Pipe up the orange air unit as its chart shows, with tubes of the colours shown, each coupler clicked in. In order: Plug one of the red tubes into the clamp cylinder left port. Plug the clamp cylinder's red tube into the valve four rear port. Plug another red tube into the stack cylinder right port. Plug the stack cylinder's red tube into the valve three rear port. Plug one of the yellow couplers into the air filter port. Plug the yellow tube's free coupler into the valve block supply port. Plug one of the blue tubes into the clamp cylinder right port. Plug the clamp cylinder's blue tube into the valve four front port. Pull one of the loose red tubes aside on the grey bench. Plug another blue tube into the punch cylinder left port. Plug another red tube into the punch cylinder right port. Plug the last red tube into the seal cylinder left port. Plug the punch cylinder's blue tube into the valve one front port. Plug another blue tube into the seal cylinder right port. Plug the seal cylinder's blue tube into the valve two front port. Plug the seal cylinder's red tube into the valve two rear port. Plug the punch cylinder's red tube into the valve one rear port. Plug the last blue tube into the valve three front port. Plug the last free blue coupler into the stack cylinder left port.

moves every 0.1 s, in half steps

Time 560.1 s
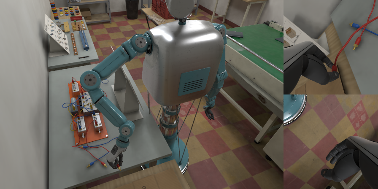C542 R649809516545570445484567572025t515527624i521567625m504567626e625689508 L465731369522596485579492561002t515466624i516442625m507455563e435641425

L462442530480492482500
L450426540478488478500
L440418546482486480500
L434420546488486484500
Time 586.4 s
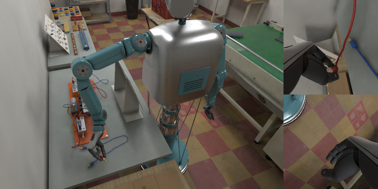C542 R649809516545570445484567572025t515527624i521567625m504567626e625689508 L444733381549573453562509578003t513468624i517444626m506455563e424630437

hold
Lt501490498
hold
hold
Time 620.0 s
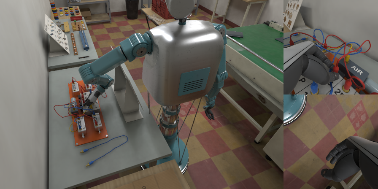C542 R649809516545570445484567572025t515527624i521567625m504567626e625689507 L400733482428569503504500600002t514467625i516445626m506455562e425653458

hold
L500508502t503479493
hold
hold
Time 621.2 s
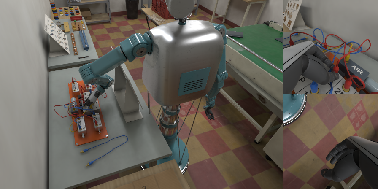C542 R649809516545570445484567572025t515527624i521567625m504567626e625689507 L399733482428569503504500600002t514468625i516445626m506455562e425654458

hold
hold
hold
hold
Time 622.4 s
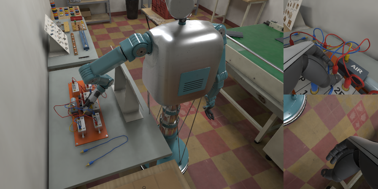C542 R649809516545570445484567572025t515527624i521567625m504567626e625689507 L399733483428570503504500600015t515474624i515431625m507457575e425654458

Lt500499500m500500501
Lt500492499i501504499m500500498
Lt501486497i502511498m500500497
Lt501483495i502516496m500500497
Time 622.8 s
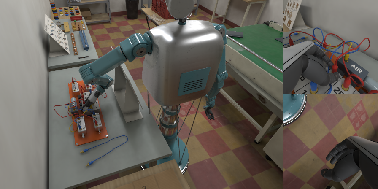C542 R649809516545570445484567572025t515527624i521567625m504567626e625689507 L399734483428570503504500600003t516465622i516438623m507457573e425654458

L500502502m500500497
Lt500495499i500504499m500500497
Lt500503501i500497501m500500497
Lm500500497
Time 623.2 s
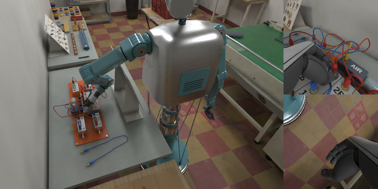C542 R649809516545570445484567572025t515527624i521567625m504567626e625689507 L399734483428570503504500600003t516465623i516438624m507456569e425654458

Li500497501m500500497
Lt499503501i499497501m500500499
Lm500500501
Lt499503501i499497501m500500503
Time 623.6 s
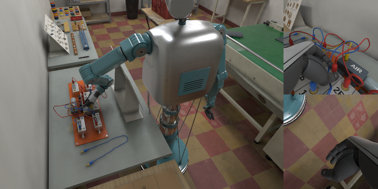C542 R649809516545570445484567572025t515527624i521567625m504567626e625689507 L399734483428570503504500600006t515468623i515435625m507456568e425654458

Lm500500504
hold
Lm499500503
hold
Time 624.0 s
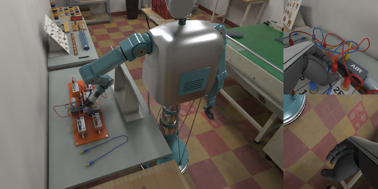C542 R649809516545570445484567572025t515527624i521567625m504567626e625689507 L399734483428570503504500600008t515469624i515434625m506457572e425654458

L500500500t501496499i501504499
L496498498t502484495i503516495m500500499
L494496496t503472489i505527489m500500497
Lt504468484i505530485
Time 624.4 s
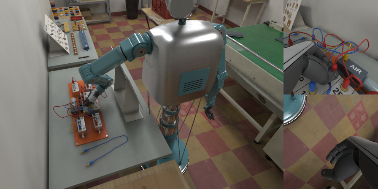C542 R649809516545570445484567572025t515527624i521567625m504567626e625689507 L399733483428570503504500600000t515463623i516441623m506457570e425653458

Lm500500497
Li506529485m500500497
Lt504468484m500500497
Li506530485m500500497
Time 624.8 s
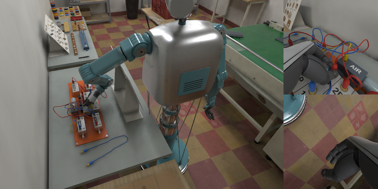C542 R649809516545570445484567572025t515527624i521567625m504567626e625689507 L399733483428570503504500600000t515463623i516441624m506456567e425653458

Lm500500497
Lt504467483i506531484
Lm500499498
L500504500
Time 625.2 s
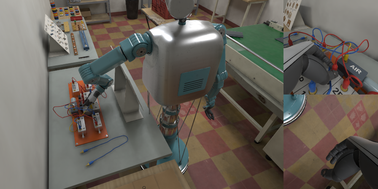C542 R649809516545570445484567572025t515527624i521567625m504567626e625689507 L399733483428570503504500600000t515463623i516441624m506456564e425653458

L500506500
L500506500
hold
hold
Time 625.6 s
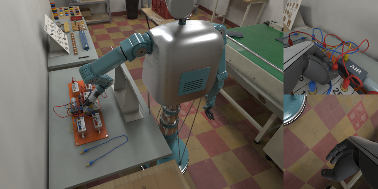C542 R649809516545570445484567572025t515527624i521567625m504567626e625689507 L399733483428569503504500600000t516463623i516441624m506455564e425654458

hold
hold
hold
L500510502
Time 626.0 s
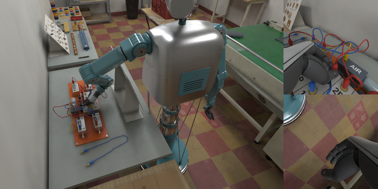C542 R649809516545570445484567572025t515527624i521567625m504567626e625689507 L399733483428569503504500600000t516463623i516441624m506455564e425654458

L500512502
L502516504
L502520506
L502520506
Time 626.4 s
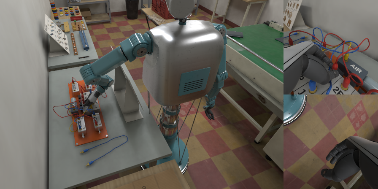C542 R649809516545570445484567572025t515527624i521567625m504567626e625689507 L399734483427569502504500600000t517462623i517441624m506455564e426655459

L500520504500500498500
L498520504e502506514
L498518506e500502516
L498518506
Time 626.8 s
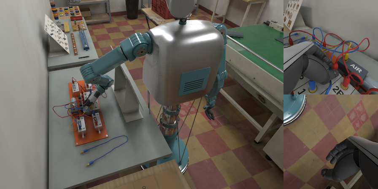C542 R649809516545570445484567572025t515527624i521567625m504567626e625689508 L399734483427569502504501600000t517462623i517441624m506455563e425654460

L500518506
hold
hold
hold
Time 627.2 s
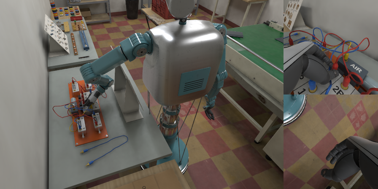C542 R649809516545570445484567572025t515527624i521567625m504567626e625689508 L399734483427569502504501600000t517462623i517441624m506455563e425654461

L500518506
hold
hold
hold
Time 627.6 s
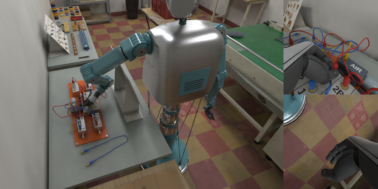C542 R649809516545570445484567572025t515527624i521567625m504567626e625689508 L399734483427569502504501600000t517462623i517441624m506455563e425654461

hold
hold
hold
hold
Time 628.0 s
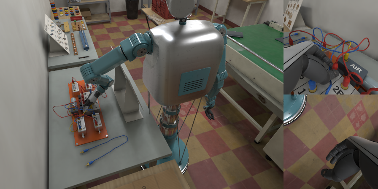C542 R649809516545570445484567572025t515527624i521567625m504567626e625689508 L399734483427569502504501600000t517462623i517441624m506455563e425654461

hold
hold
hold
L502520508
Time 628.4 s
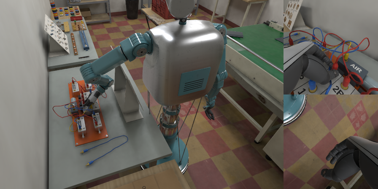C542 R649809516545570445484567572025t515527624i521567625m504567626e625689508 L399734483427569502504501600000t517462623i517441624m506455563e425654461

hold
L502520508
L502520508
hold
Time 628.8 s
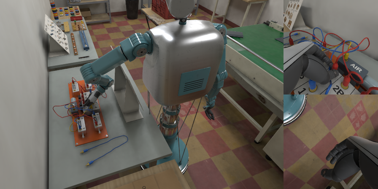C542 R649809516545570445484567572025t515527624i521567625m504567626e625689508 L399735483427569501504502600000t517462623i517440624m506455563e425655461

hold
hold
L502520506
hold
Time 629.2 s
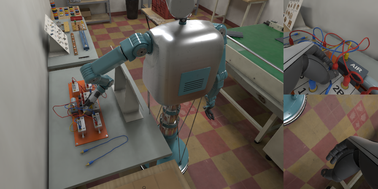C542 R649809516545570445484567572025t515527624i521567625m504567626e625689508 L399735483427569502504502600000t517462623i517440624m506455563e426655461

L502520504
hold
hold
hold
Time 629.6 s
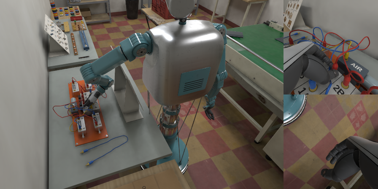C542 R649809516545570445484567572025t515527624i521567625m504567626e625689508 L399735483428569502504501600000t517462623i517440624m506455563e426655461

hold
hold
hold
hold
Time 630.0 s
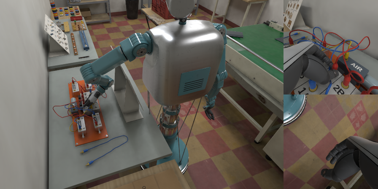C542 R649809516545570445484567572025t515527624i521567625m504567626e625689508 L399735483428569502504501600000t517462623i517440624m506455563e426655461

hold
hold
hold
hold
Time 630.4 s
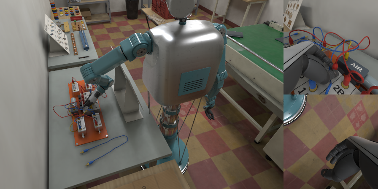C542 R649809516545570445484567572025t515527624i521567625m504567626e625689508 L399735483428569502504501600000t517462623i517440624m506455563e426655461

hold
hold
hold
hold
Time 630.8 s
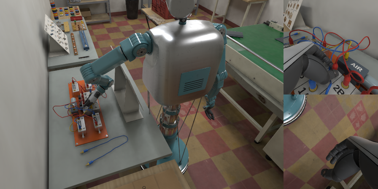C542 R649809516545570445484567572025t515527624i521567625m504567626e625689508 L399735483428569502504501600000t517462623i517440624m506455563e426655461

hold
hold
hold
hold
